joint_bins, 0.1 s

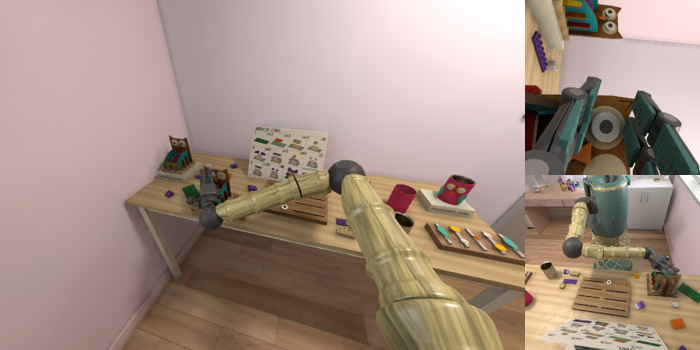R joints 92 18 71 108 -15 83 32, 832 151 141, 97 18 15, -11 -24 97, 36. Torso joints 486. Base. Head -8 33. Camera 139 -12 575, 83 -11 -54, -14 -99 0

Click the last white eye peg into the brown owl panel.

128 128 129 133 130 131 127 82 128 128 128 128 128 128
